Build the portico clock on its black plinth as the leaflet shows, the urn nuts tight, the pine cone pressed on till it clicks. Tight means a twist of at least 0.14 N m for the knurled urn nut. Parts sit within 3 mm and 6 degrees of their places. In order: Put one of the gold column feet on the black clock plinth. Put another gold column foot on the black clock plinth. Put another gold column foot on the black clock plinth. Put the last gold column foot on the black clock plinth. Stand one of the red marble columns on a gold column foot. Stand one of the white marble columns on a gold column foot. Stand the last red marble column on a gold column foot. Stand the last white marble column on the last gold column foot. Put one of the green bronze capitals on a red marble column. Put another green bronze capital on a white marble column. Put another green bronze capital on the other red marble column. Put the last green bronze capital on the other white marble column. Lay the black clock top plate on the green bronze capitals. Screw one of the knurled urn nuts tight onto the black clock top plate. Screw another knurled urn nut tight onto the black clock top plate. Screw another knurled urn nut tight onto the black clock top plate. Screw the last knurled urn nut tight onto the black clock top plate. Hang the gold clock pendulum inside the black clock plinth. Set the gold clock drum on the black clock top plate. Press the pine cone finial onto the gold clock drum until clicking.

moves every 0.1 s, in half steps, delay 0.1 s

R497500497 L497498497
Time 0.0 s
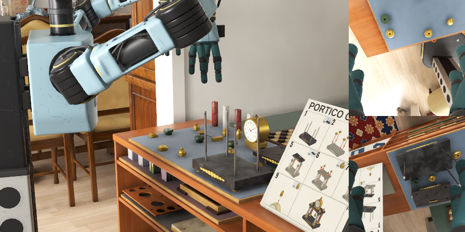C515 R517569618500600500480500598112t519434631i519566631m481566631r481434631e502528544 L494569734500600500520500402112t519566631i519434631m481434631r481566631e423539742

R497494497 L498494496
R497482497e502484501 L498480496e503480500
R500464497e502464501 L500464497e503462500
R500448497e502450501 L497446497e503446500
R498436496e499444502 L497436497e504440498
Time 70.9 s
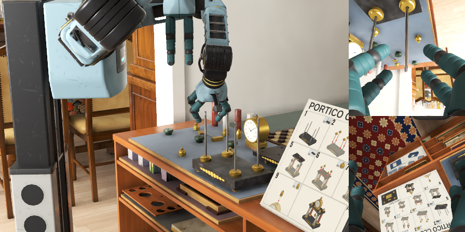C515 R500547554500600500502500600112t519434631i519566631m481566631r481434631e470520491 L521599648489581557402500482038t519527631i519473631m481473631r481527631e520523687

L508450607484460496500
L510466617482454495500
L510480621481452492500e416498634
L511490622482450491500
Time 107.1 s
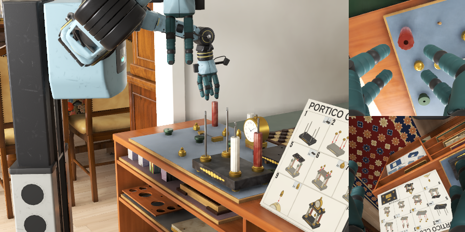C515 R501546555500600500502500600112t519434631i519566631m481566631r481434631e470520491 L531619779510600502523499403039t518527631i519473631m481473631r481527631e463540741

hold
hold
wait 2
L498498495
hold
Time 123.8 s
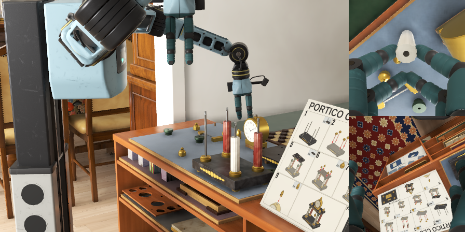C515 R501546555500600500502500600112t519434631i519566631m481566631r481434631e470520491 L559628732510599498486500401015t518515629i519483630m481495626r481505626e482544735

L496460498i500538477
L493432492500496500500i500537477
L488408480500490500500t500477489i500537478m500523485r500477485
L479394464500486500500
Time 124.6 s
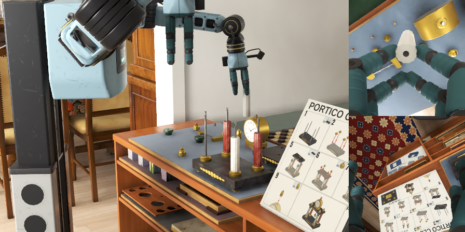C515 R500546555500600500502500600112t519434631i519566631m481566631r481434631e470520491 L552600719511599500500500400016t519515630i519483631m481495626r481505626e472538739

L443432399499472502500
L441438395499470502500t500480491i501533481m500520488r500480488
L439444394499470502500i501533482r500481488
L440448393499470502500i501533482m500519488
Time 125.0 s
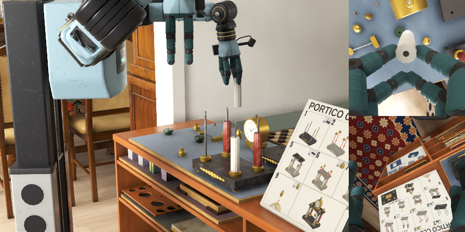C515 R501546555500600500502500600112t519434631i519566631m481566631r481434631e470520491 L542589701511599502518500402016t519515630i519483631m481495627r481505627e470537740

L438452392498470504500i501533482
L437456389498470504500t500481491i501532482e542482486
L437460389499470502500e550476484
L437462389499472502500t500481492i501532483m500519489r500482489
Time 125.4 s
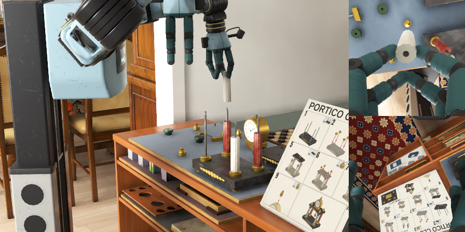C515 R501546555500600500502500600112t519434631i519566631m481566631r481434631e470520491 L531581682511599504536500407016t518515630i519483631m481495627r481505627e477534738

L437466389499472502500
L438470387499474502500
L442476389499476502500
L446484398499480502500
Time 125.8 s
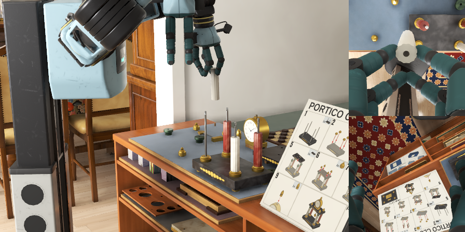C515 R500546555500600500502500600112t519434631i519566631m481566631r481434631e470520491 L521575662510599506550500414016t518515630i519484631m481495627r481505627e491529730

L450492412496484503500
L456506431496488503500t500481492i501531484m500518490r500483490
L466520454497490501500
L476524473t500482492i501530484m500517490e521498482
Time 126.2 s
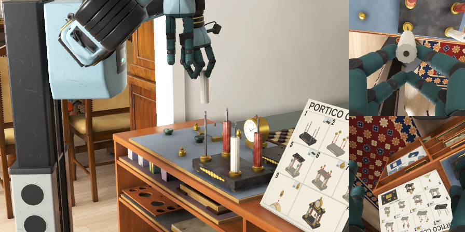C515 R501547555500600500502500600112t519434631i519566631m481566631r481434631e470520491 L514576649509599506558500418016t518515630i519483631m481495627r481505627e501527722

Li501530484
Li501530484m500516490r500484490
Lt500483493i501529485r500484491
hold
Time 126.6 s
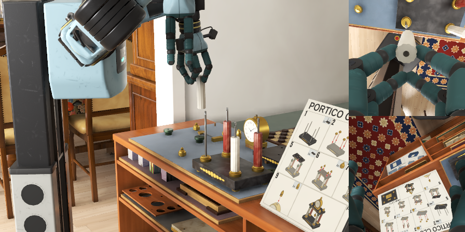C515 R500546555500600500502500600112t519434631i519566631m481566631r481434631e470520491 L513578648509599506559500419016t518515630i519483631m481495627r481505627e502527720

hold
hold
hold
L496500503
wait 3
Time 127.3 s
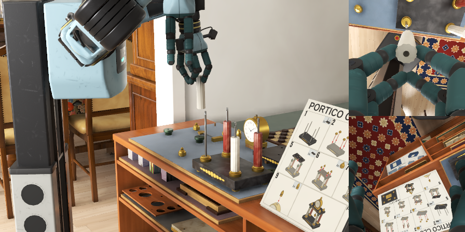C515 R500546555500600500502500600112t519434631i519566631m481566631r481434631e470520491 L512578648508599506559500419016t518515630i519483631m481495627r481505627e502527721

L506500506
L510502510
L513504514i501529485m500515491r500485491
L512506516
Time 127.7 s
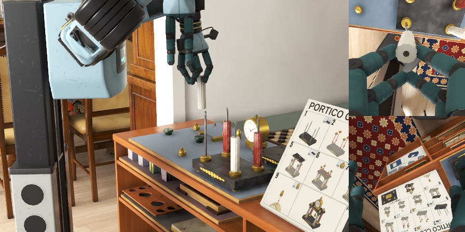C515 R501546555500600500502500600112t519434631i519566631m481566631r481434631e470520491 L514579649508599506559500419016t518515630i519483631m481495627r481505627e501527722

L509506512
L505506507
L501508503
L498510499
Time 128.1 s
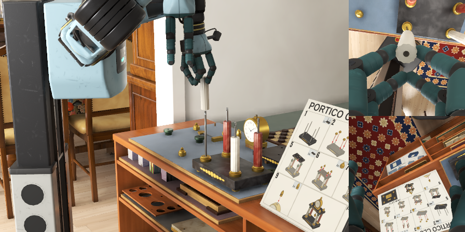C515 R500546555500600500502500600112t519434631i519566631m481566631r481434631e470520491 L516580651508599506559500419016t518515630i519483631m481495627r481505627e500528723

L498510499
L497510501
hold
hold
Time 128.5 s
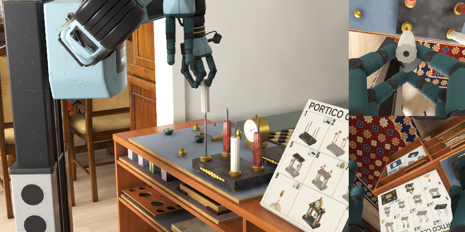C515 R501546555500600500502500600112t519434631i519566631m481566631r481434631e470520491 L516582651508599506559500419016t518515630i519483631m481495627r481505627e500529723

L497500501
hold
hold
L498508499
L498516499
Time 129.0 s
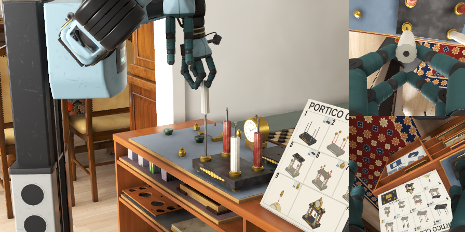C515 R500546555500600500502500600112t519434631i519566631m481566631r481434631e470520491 L516583651508599506559500419016t518515630i519483631m481495627r481505627e500529723

L498522499
L498526499
L498530499
L498534499
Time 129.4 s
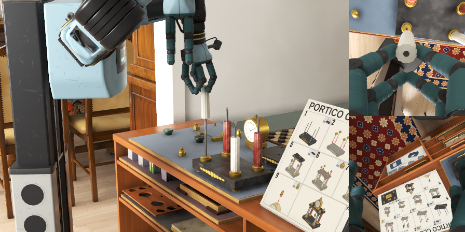C515 R501546555500600500502500600112t519434631i519566631m481566631r481434631e470520491 L516587650508599506559500419016t518515630i519483631m481495627r481505627e501532723

L498540499
L498542499
L497546501
L497550501
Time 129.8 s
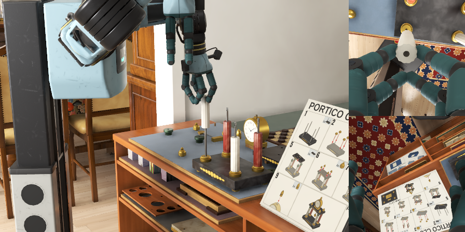C515 R501546555500600500502500600112t519434631i519566631m481566631r481434631e470520491 L516595650508599506559500419016t518516630i519483631m481495627r481505627e502535722

L497554501
L497558501e504518497
L497558501
L497556501
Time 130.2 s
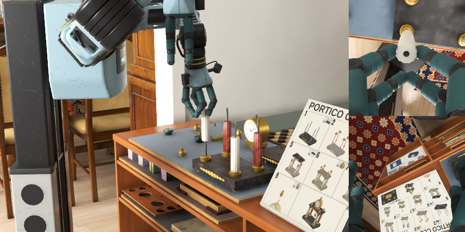C515 R500547555500600500502500600112t519434631i519566631m481566631r481434631e470521491 L516606650508599506559500419016t518515630i519483631m481495627r481505627e502539722

L498548499
L498540499
L497532501
L499524502
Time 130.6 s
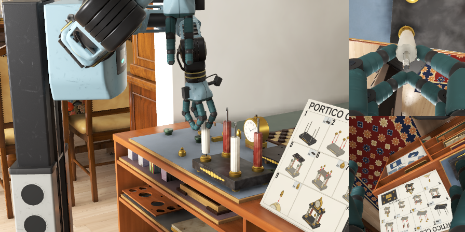C515 R501546555500600500502500600112t519434631i519566631m481566631r481434631e470521491 L516614650508599506559500419016t518516630i519483631m481495627r481505627e503543721

L497516501
L497506501
hold
Lt500484493i501529484
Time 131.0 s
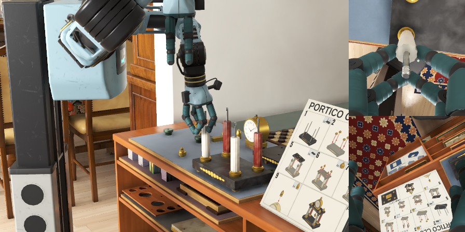C515 R500547555500600500502500600112t519434631i519566631m481566631r481434631e470521491 L516615650509599506559500419016t518516630i519484630m481495627r481505627e503543721

hold
Lt500487496i501523490m500512494r500488494
Lt500495499i500508498m500504498r500496498
Lt500501500i500498500m500499500r500501500
Lt500503500i500496500m500497500r500503500
Lt500505500i500495500m500495500r500505500
Lt500516500i500484500m500480502r500520502
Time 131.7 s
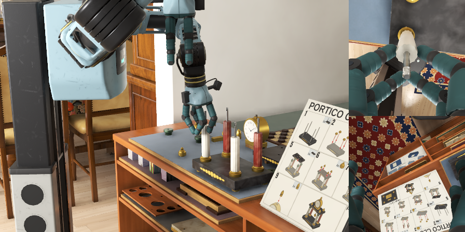C515 R501547555500600500502500600112t519434631i519566631m481566631r481434631e470521491 L516616650509599506559500419023t518519630i519480631m481492627r481508627e503544721

Li500487500m500479503r500521503
Lt501509500m500481503r500518503
Li500497500r500511502
Li500499500m500494501
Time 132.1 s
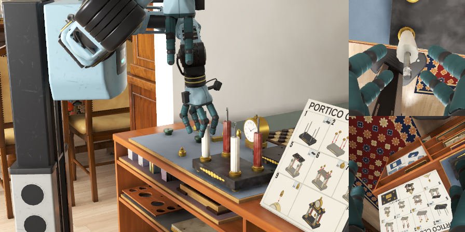C515 R500546555500600500502500600112t519434631i519566631m481566631r481434631e470521491 L516616650509599506559500419048t519532631i519468631m481471631r481528631e503543721

L500496500
L505472498r500502500
L512444499
L515418510499500502500
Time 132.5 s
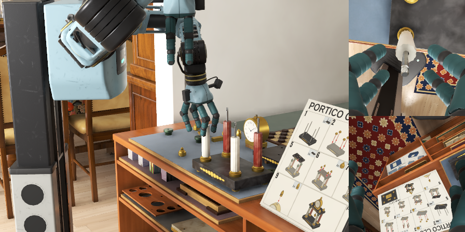C515 R501546555500600500502500600112t519434631i519566631m481566631r481434631e470521491 L517611650509599506559500419048t519532631i519468631m481469631r481532631e503542721

L517404527
L517410557
L516424584499500502500
L511446606
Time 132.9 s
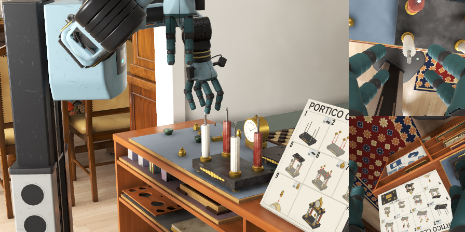C515 R501547555500600500502500600112t519434631i519566631m481566631r481434631e470521491 L520596658508600505559499419048t519532631i519468631m481468631r481532631e494536729

L505466621500500504500
L497484628
L489496630
L478504629501500503500
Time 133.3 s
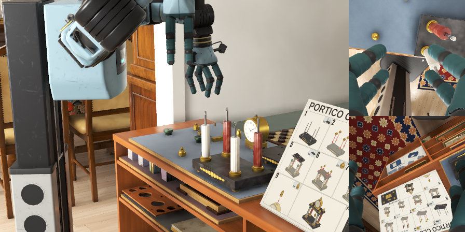C515 R500546555500600500502500600112t519434631i519566631m481566631r481434631e470521491 L521591680506600503558499419048t519532631i519468631m481468631r481532631e472537739

L467510628
L458516625501500503500
L448522622501500503500
Re503500499 L438530614e369514482
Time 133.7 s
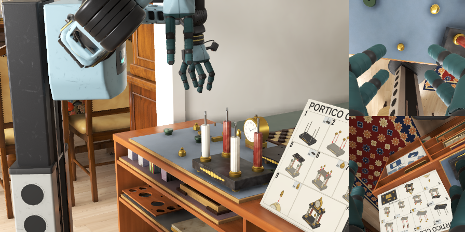C515 R500546555500600500502500600112t519434631i519566631m481566631r481434631e470521491 L514594702505600502558499419048t519532631i519468631m481468631r481532631e447539741

L432536609501498503500e376514472
L427542602500498504500e389510465
L427550597e400502462
L430558596500500504500e420498463
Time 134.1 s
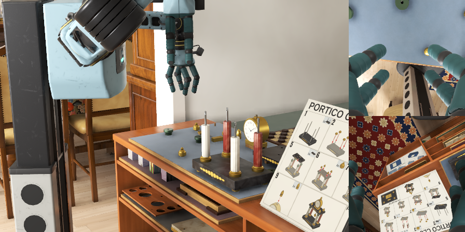C515 R500546555500600500502500600112t519434631i519566631m481566631r481434631e470521491 L502601720503600501559499419048t519532631i519468631m481468631r481532631e426541736

L439564597e437498469
L450570598499500502500
L458574598499500502500
L466580593501500503500
